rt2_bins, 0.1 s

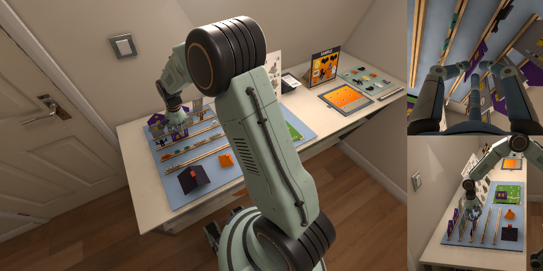R 503 79 96, -3 0 -100, 100 0 -3, 19, tips 0 -18 146, 15 8 147, -15 9 147. Base. Camera 37 177 709, 51 -26 -82, -45 -89 0

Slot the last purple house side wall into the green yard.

0 128 128 125 127 128 128 236 128 130 129 126 127 128 130 127 128 128 128 128
